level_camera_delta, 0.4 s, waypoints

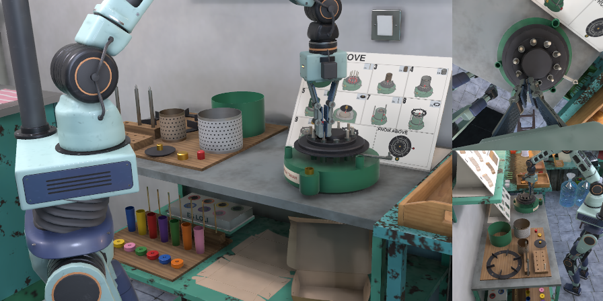R 211 405 1359, 1 100 0, 98 -1 18, 5. Base. Camera 1408, -2 31 95, 100 5 0

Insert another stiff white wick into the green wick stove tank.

R500499500499500501511 B500500500
